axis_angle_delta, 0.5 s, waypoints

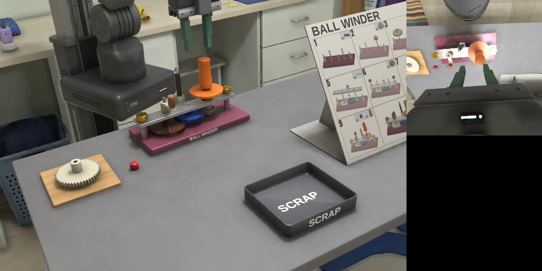R 490 -117 212, 0 0 -100, 32 95 -1, 42. Camera 1176 -895 543, -58 65 -48, 77 63 -7

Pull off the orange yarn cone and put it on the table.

position: 0.0 1.8 -2.0; rotation: 0.90 -0.43 0.12 0.3
